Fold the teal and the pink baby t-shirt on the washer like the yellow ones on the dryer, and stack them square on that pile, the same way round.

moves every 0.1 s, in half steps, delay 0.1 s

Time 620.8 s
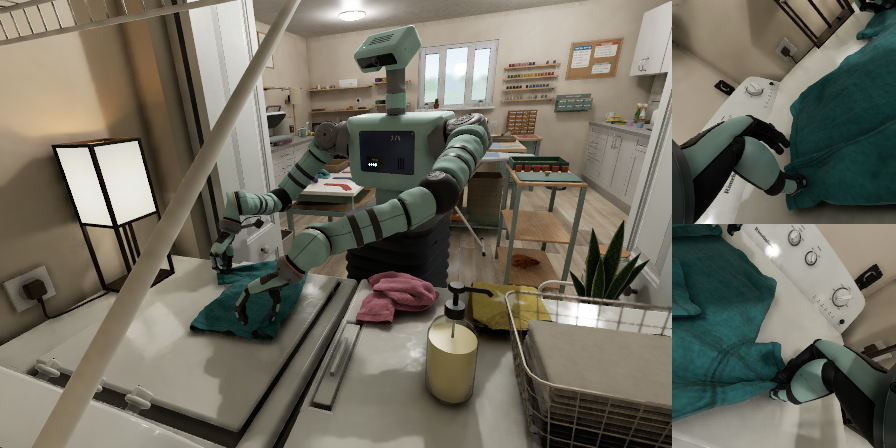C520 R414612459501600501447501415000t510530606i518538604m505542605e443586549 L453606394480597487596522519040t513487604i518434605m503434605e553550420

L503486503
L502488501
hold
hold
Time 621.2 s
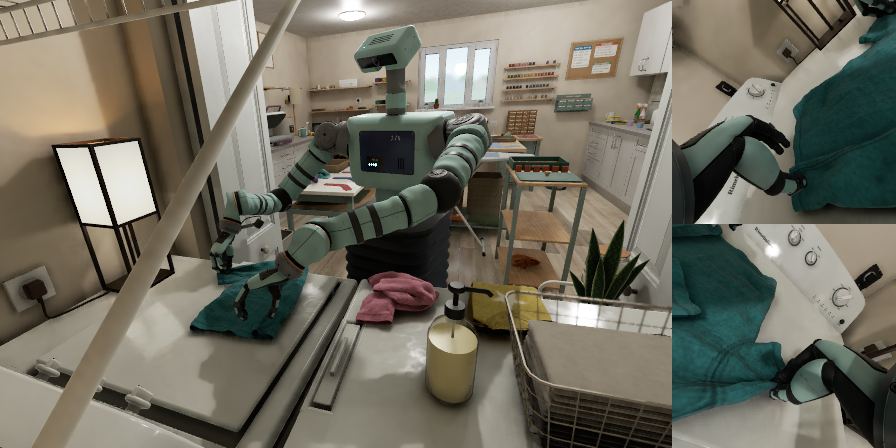C520 R414612459501600501447501415000t510530606i518538604m505542605e443586549 L453604394480597487596522519040t513487604i518434605m503434605e554549419

L503498503
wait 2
L506494502503496500500t500506500i500494500m500494500
L507492503504490498500t500509500i500491500m500491500
L507492503504484498500
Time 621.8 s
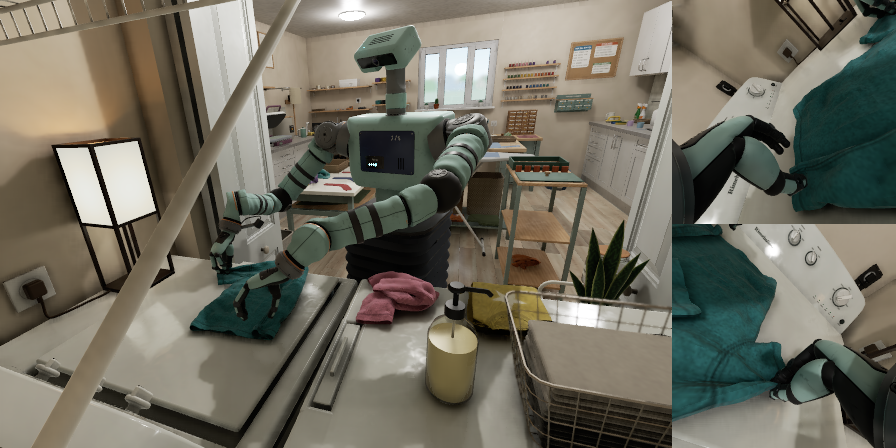C520 R414612459501600501447501415000t510530606i518538604m505542605e443586549 L453604394480597487595522521042t513488604i518433605m503433605e554549419

L509492505506482499500
L512490504507480498500i500499500
L512492504507480498500e501492496
L511492506507478498500
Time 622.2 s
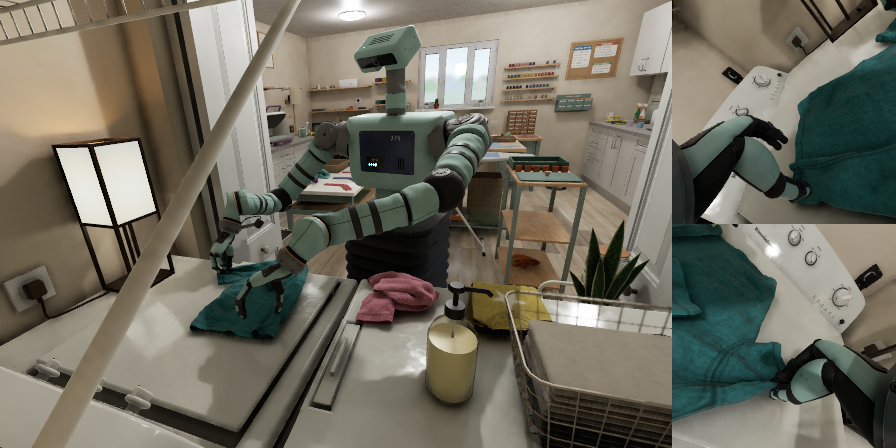C520 R414612459501600501447501415000t510530606i518538604m505542605e443586549 L455603395484598489592519534057t513496604i518426605m503426605e555548418

L512492507508474496500
L512494507508472496500
L514496509507472495500
L514496509505470497500
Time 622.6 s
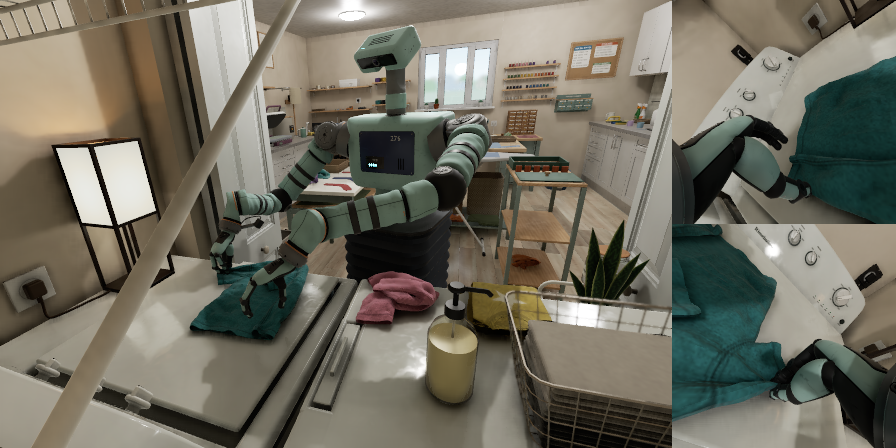C520 R414612459501600501447501415000t510530606i518538604m505542605e442586549 L457602396488599492584515552058t513496604i518426605m503426605e555547417

L514498511505468497500
L514500511505468497500
L514500511504470495500
L514500511504470495500
